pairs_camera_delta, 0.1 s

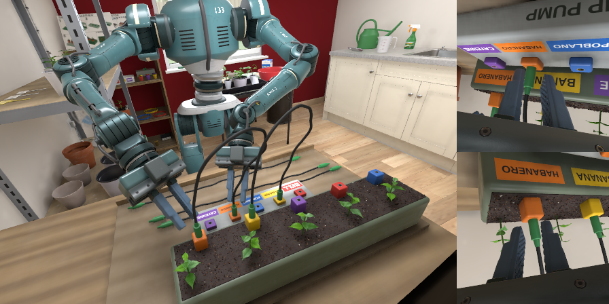R -78 120 387, 64 77 -10, 64 -45 63, 20. L 20 107 505, -8 95 -29, 98 2 -21, 20. Base. Camera 440, -9 -86 -51

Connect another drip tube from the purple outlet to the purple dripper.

R: position x=-31 y=-23 z=+12 rotation rx=+4.8 ry=-7.8 rz=+3.5 | L: position x=+17 y=-35 z=+24 rotation rx=+8.7 ry=+3.7 rz=+0.1 | base forward=+0 left=+0 turn_left=+0.0
